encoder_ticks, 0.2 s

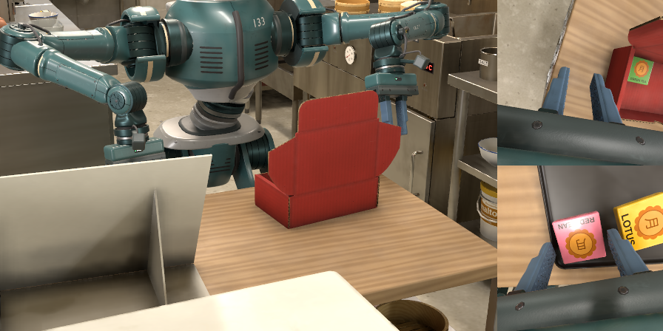R joints 114 67 -123 111 -92 67 -146, 457 -327 42, 21 4 -98, 16 -99 0, 65. L joints 104 60 -95 116 80 -75 68, 492 233 136, 43 -7 -90, 13 -98 14, 27. Torso joints 333. Base. Camera 1891 -652 680, -87 34 -36, 36 93 0
3343,2813,649,3309,1002,2805,382,65,3226,2725,962,3366,2958,1193,2820,27,333,0,0,2048

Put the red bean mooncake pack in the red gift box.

3320,2810,643,3306,985,2782,389,66,3226,2725,962,3366,2957,1193,2820,27,333,0,0,2048
